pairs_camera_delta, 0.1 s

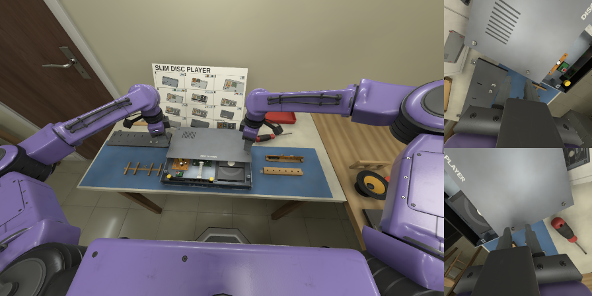R 112 -13 623, -1 63 78, 37 -72 58, 30. L -246 -31 634, 0 62 78, 26 76 -60, 30. Base. Head 2 55. Camera 590, 0 -57 -82

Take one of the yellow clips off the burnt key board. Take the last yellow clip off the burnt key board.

R: position x=-67 y=+46 z=-35 rotation rx=+1.5 ry=+19.5 rz=+24.7 | L: position x=+14 y=+54 z=-40 rotation rx=+1.7 ry=-19.8 rz=-26.6 | base forward=+0 left=+0 turn_left=+0.0
